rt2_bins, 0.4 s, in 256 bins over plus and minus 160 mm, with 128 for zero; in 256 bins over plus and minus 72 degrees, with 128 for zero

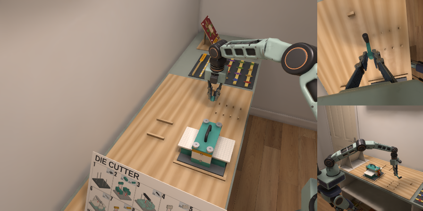R 502 -485 931, 1 -13 -99, -100 -1 0, 19. Base. Camera 343 437 1657, 35 -67 -65, -90 -43 -4

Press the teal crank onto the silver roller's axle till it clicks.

0 114 165 130 158 128 128 255 128 128 128
